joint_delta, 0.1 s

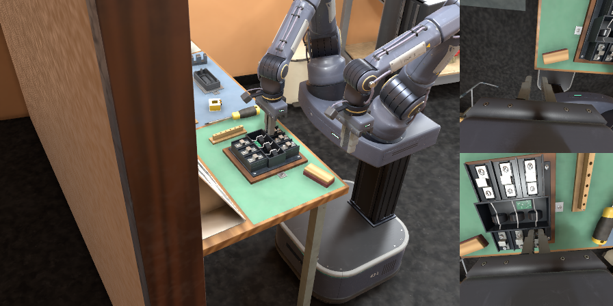R joints -55 45 -31 97 5 53 27, 419 17 932, 0 0 -100, 1 -100 0, 8. L joints 8 -1 5 114 -21 68 5, 341 289 1027, 0 0 -100, -1 -100 0, 20. Torso joints 499. Base. Camera 1146 1092 1915, -36 -67 -64, -88 48 0

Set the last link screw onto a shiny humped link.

R501502501504501493499492 B500500500
